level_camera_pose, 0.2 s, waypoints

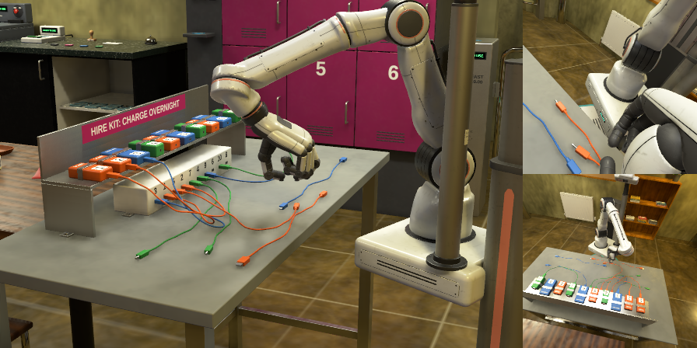R 65 501 1671, 0 98 20, 100 0 0, 7, tips 25 46 154, 25 87 157, 9 62 106, -14 57 94, -30 55 84. Base. Camera 1401, 0 28 96, 100 0 0
R516625668500598520600500500007t500500500i500500500m500500500r500500500l500500500 B500500500

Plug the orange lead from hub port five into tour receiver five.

R520633668502598518599500486007i500500499
